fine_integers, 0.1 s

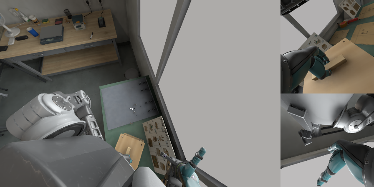R 255 -161 706, 67 20 72, -68 -23 70, 96, tips 15 -12 123, 21 106 124, 4 106 125, -13 107 122. L -7 -18 234, 1 -1 -100, -43 90 -2, 16, tips 15 -32 123, 23 -63 125, 7 -64 125, -10 -43 56. Base. Head 45 69. Camera 200 39 1013, 26 26 -93, 71 -71 0
25466,-16128,70638,5403,7117,17853,9600,1494,-1209,12304,2111,10572,12421,395,10638,12530,-1255,10676,12160,-677,-1773,23412,-6923,30542,-229,1619,1457,-3228,12344,2282,-6337,12453,714,-6357,12477,-1003,-4290,5561,0,0,0,7837,12001

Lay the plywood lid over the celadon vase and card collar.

25470,-16130,70646,5403,7115,17853,9600,1492,-1200,12307,2112,10562,12425,393,10631,12533,-1256,10666,12164,-697,-1797,23259,-6927,30548,-239,78,1684,-5827,11249,2192,-4956,11958,529,-4991,11867,-999,-4239,5595,1,0,0,7820,11996
